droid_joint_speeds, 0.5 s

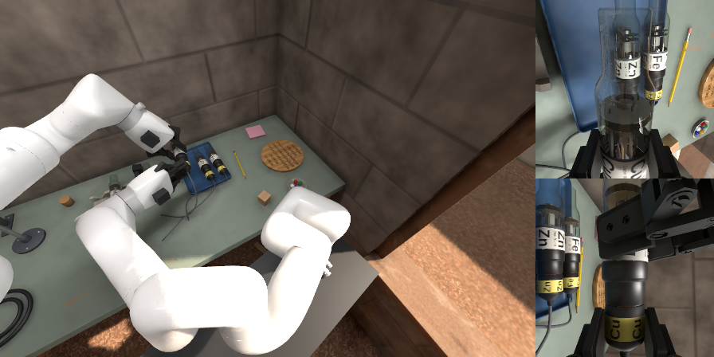R joints -71 -78 96 99 -4 86 11, 470 -113 140, 25 -96 -13, -3 -14 99, 32. L joints 24 39 18 63 17 74 22, 545 -138 154, -21 -42 -88, -16 -87 46, 37. Camera -44 -48 650, 48 -40 -78, -64 -77 0

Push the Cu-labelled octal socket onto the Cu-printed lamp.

[0.02, 0.01, 0.01, 0.01, 0.00, 0.05, -0.01, 1.00, -0.02, 0.00, -0.02, -0.02, -0.01, -0.07, -0.01, 0.69]
